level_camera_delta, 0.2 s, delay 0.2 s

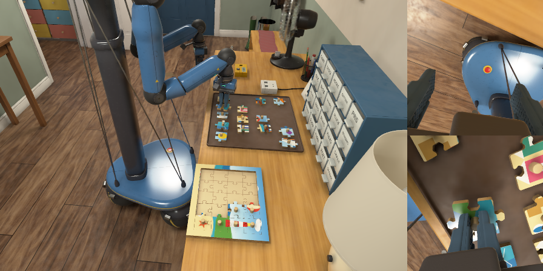R 95 693 1056, 0 100 1, 95 0 -30, 11. L -23 697 1434, 0 100 0, 13 0 -99, 94. Base. Camera 750, 0 64 77, 100 0 0

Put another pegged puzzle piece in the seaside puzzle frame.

R491500382499572500489 L500500500 B500500500
